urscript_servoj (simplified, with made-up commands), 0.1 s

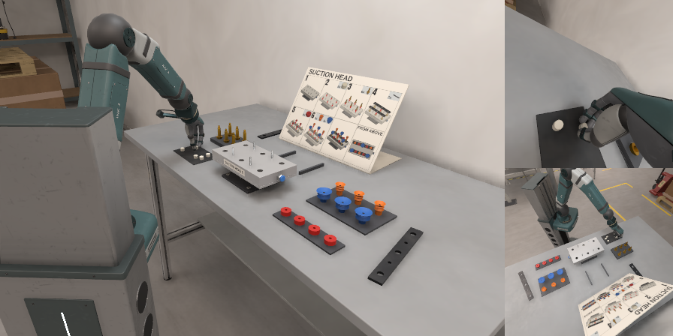R joints 14 18 114 11 0, 587 -119 19, 0 0 -100, 97 -25 0, 7, tips 15 35 124, 24 57 126, 6 58 125. Torso joints 480. Base. Camera -639 -385 511, 90 4 -43, 4 -100 -1
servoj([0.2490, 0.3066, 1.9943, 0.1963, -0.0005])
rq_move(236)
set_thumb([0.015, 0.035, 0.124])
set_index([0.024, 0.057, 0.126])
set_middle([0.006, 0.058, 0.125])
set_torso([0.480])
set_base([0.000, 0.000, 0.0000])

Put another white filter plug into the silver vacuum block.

servoj([0.2495, 0.3022, 1.9922, 0.2024, -0.0009])
rq_move(255)
set_thumb([0.016, 0.043, 0.122])
set_index([0.023, 0.053, 0.124])
set_middle([0.006, 0.055, 0.124])
